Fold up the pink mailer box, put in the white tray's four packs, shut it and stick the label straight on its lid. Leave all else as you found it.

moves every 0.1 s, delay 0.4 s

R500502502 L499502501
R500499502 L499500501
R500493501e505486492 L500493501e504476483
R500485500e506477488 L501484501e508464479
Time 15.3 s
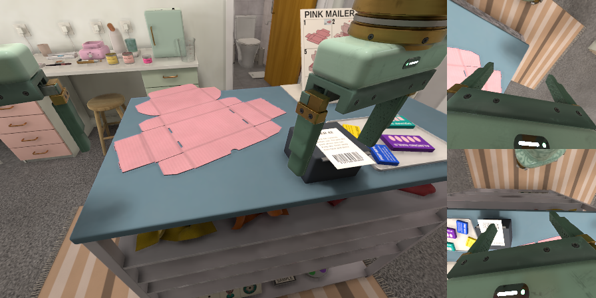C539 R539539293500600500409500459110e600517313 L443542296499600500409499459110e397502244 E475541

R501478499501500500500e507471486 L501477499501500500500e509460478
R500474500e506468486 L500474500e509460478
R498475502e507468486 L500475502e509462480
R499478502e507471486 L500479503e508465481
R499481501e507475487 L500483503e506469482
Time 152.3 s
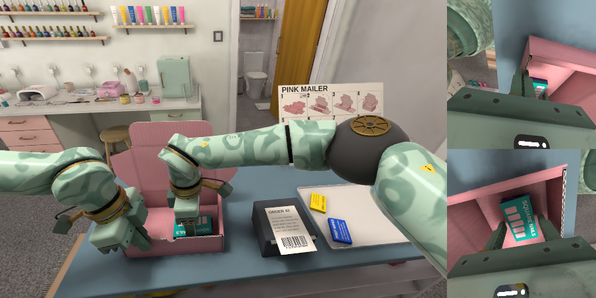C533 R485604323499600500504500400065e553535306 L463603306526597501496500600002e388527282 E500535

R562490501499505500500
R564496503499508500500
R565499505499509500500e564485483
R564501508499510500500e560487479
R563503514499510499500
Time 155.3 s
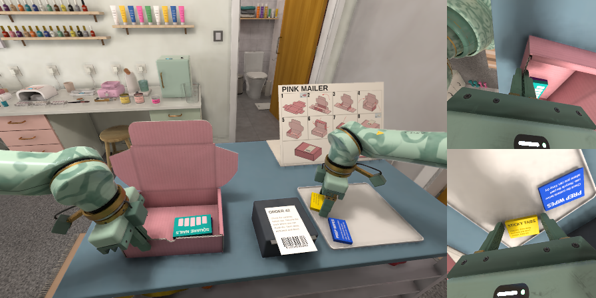C533 R579612343500600500457500409077e614537290 L463603306526597501496500600002e387526282 E500535

R500502503500500500497
hold
R500501503499500500497
hold
R501502503500500500497
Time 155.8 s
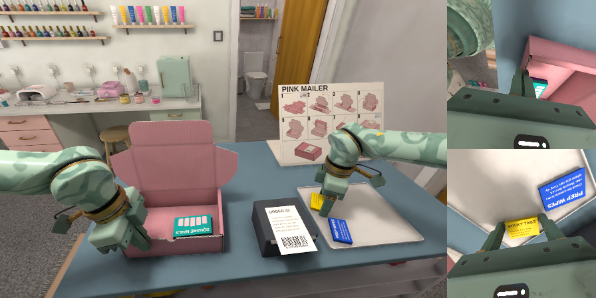C533 R579612343500600500457500410071e614537290 L463602306526597501496500600002e387526282 E500535

hold
R501502503500501500497
hold
hold
hold
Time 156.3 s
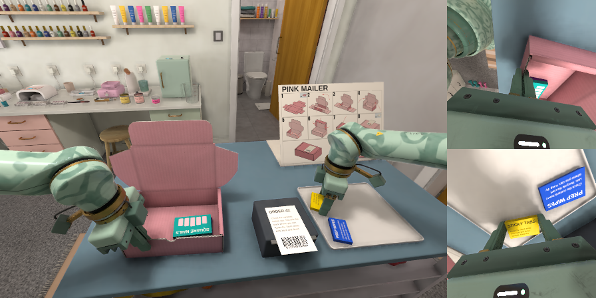C533 R579612343500600500457500410065e614537290 L463602306526597501496500600002e387526282 E500535

hold
R500488502499499500500
R498472502
R492456500500496500500
R484449496500493500500
R468456489499491500500
R452471483499490499500
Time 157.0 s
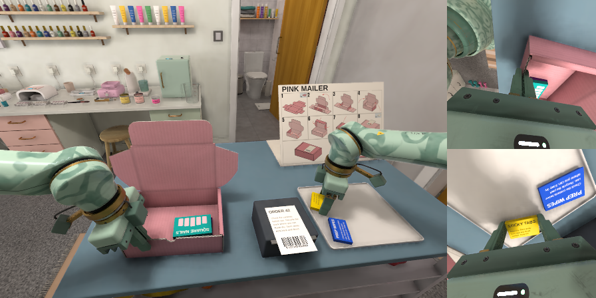C533 R578608343500600500458500409064e615534289 L463602306526597501496500600002e387526282 E500535

R443486479500491499500e489478501
R439495478500491500500e486482504
R438499477499491501500
R437501477499491501500
R435501481499491501500
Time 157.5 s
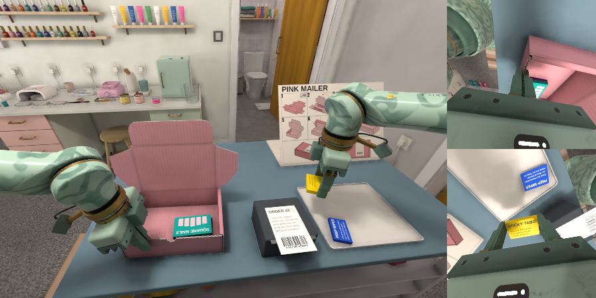C533 R562587336500600500471500404064e609523290 L463602306526597501496500600002e387526282 E500535

R434500486500490501500
R433501492500489501500
R432503497499489501500
R432507501499491501500
R435513504500493501500
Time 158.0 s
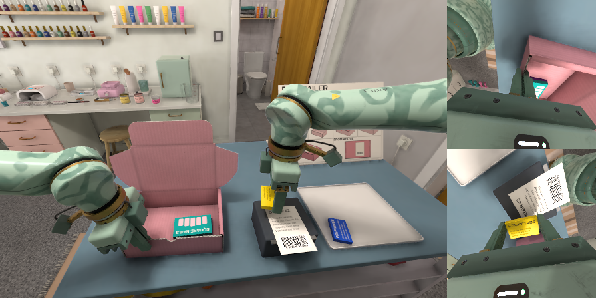C533 R529586324501600500487500401064e590521300 L463603306526597501496500600002e387526282 E500535

R449523505
R465532505
R482535505500499501500
R493533504
R498526503
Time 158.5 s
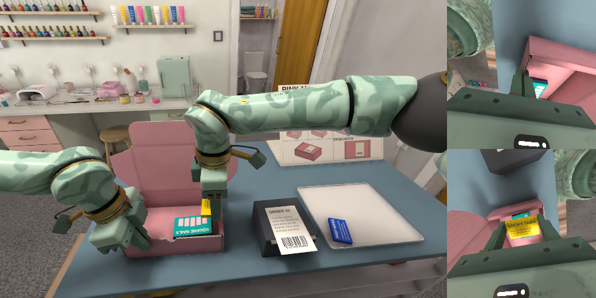C533 R494589322501600500504500400064e560526306 L463603306526597501496500600002e388526282 E500535

R499518502
R499510502
R499504503500500500511
hold
hold
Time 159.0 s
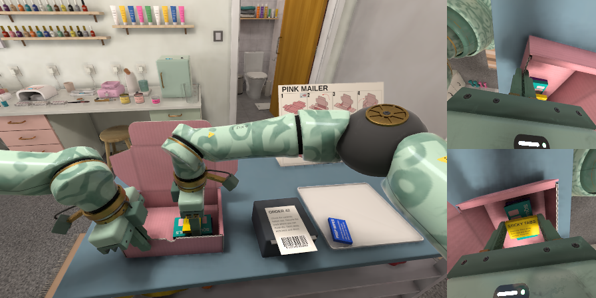C533 R488604323500600500505500400064e555535307 L463603306526597501496500600002e387526282 E500535

hold
R498499503
R498488503
R500474502
R509462501500501500500
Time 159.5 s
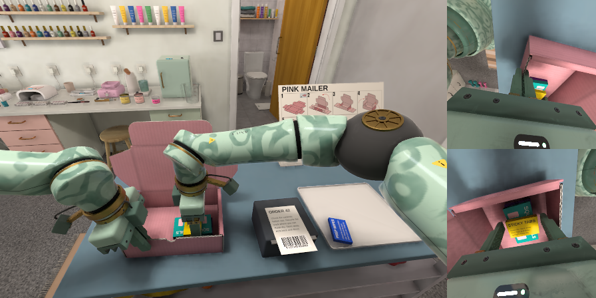C533 R488605323500600500505500400075e555536307 L463603306526597501496500600002e387526282 E500535

R520459500
R540470499499502500500
R558484499499503500500
R567494500499505500500e568479486
R568499501499506500500
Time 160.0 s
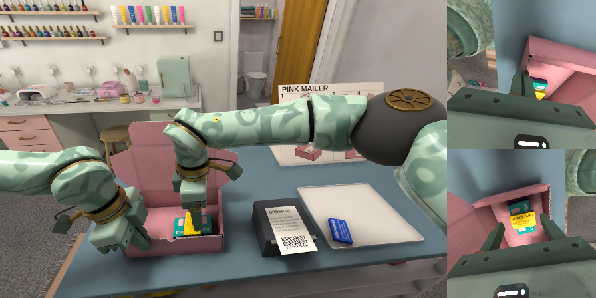C533 R492590323500600501504501400075e560526306 L463603306526597501496500600002e388526282 E500535

R568502501499506499500
R569503502499506499500
R568503502499506500500
R568503503499506500500
R569504503499506499500
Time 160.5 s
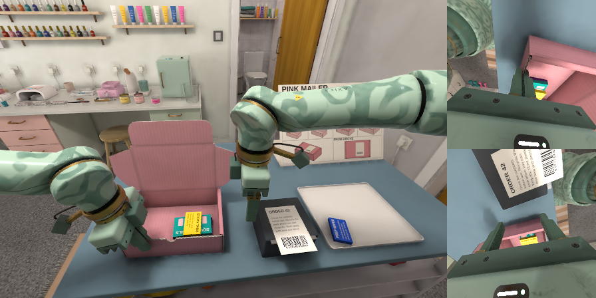C533 R527585322499600501495501400075e592521299 L463602306526597501496500600002e387526282 E500535

R567505503499505499500
R562514503499506499500e542504457
R554523502499506499503e535507461
R537528502499505499500
R519526502499504499500
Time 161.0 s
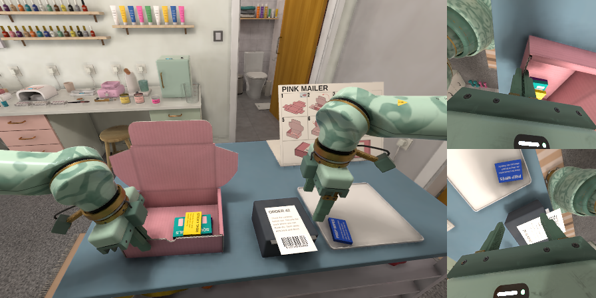C533 R563586322499600501485500401075e619523282 L463602306526597501496500600002e387526282 E500535

R508516503
R502506503500501500500
hold
hold
hold
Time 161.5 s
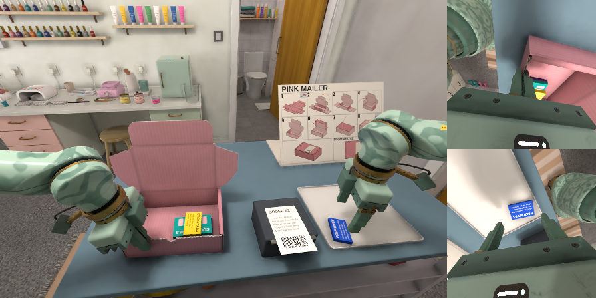C533 R580597322500600500477500403078e627529275 L463602306526597501496500600002e387526282 E500535

hold
R501502502500491500497
R501503503500480500496
R501504504499469500497
R500504504499462500500
R500504504500457500497
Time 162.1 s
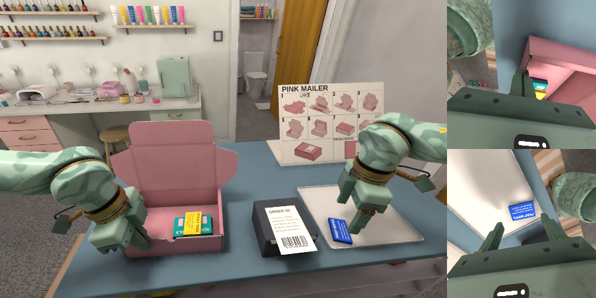C533 R580597322500600500481500402075e627529275 L463602306526597501496500600002e387526282 E500535

R501504504500456500500e507493487
R501505504499457500497e507491487
R501505504499457500500e507491487
R501504504500458500497
R501504505500461500500
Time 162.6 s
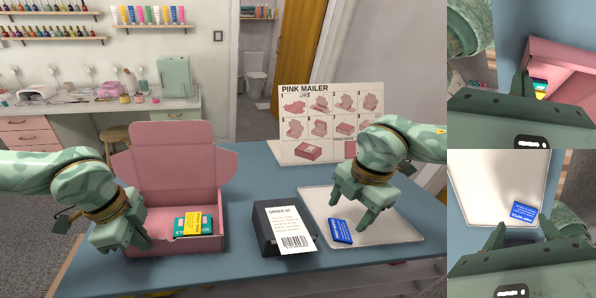C533 R580599323500600500549500413069e626528276 L463603306526597501496500600002e387526282 E500535

R501504504499469500497
R501503503499478500500e512502486
R500502503500489500497
hold
R500501502500500500497
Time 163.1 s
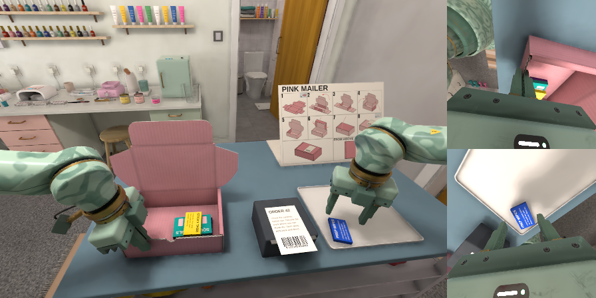C533 R581600324500600500594500467060e625527277 L463602306526597501496500600002e387526282 E500535

hold
R501503502
R501510503500499500500
R501518504
R500522503499499500500
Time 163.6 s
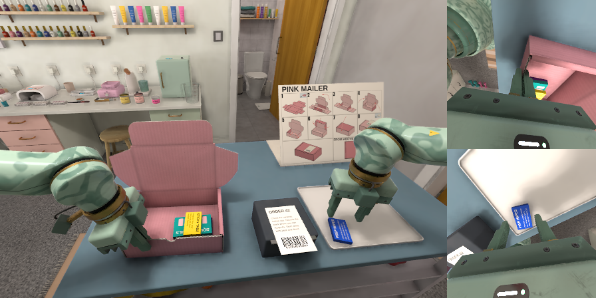C533 R581601324500600500597500477054e625528277 L463603306526597501496500600002e387526282 E500535

R500522502
R500517502
R501512503
R501507502
R500504502
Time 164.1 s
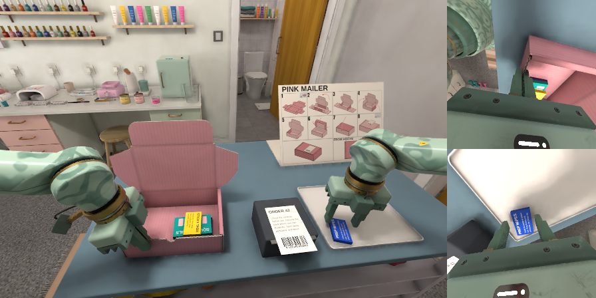C533 R581609324500600500598500478054e625532278 L463603306526597501496500600002e387526282 E500535

R500502502
R500501503500500500497
R501501502
R501502502
R501502502500500500497
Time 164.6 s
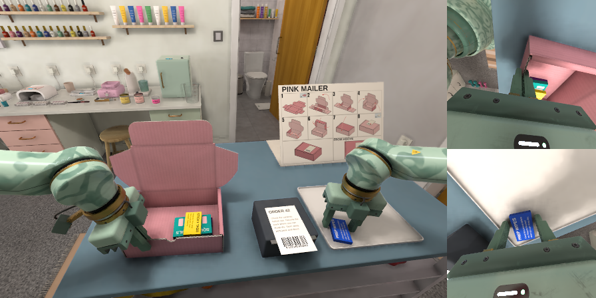C533 R581612325500600500598500478054e624534279 L463603306526597501496500600002e387526282 E500535

hold
R500501502499500500497
hold
R500502503500500500497
hold
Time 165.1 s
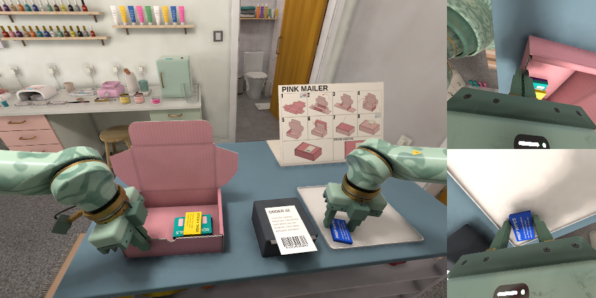C533 R581612325500600500598500478048e625534279 L463603306526597501496500600002e387526282 E500535

R501502502500500500497
hold
hold
hold
hold
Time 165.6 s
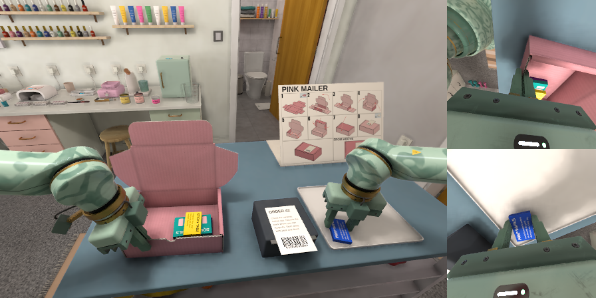C533 R581612325500600500598500478041e625534279 L463603306526597501496500600002e387526282 E500535

R500489503
R499474503499503500500
R493458502500510500500
R484450502500518500500
R468456501500523499500
R453469500499526499500e485477508
R442484500499525500500e477480516
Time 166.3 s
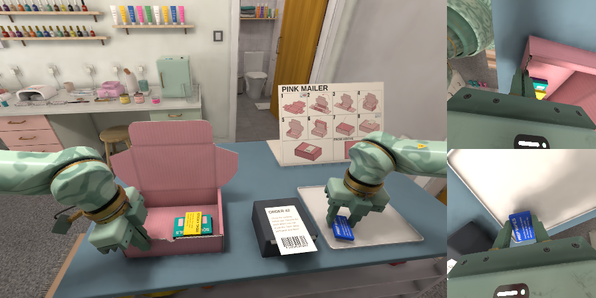C533 R580604325500600500597500475041e625529277 L463603306526597501496500600002e387526282 E500535

R437495500500524500500
R436500500500523500500
R435501500500523501500
R434500500500525501500
R433500499500527501500
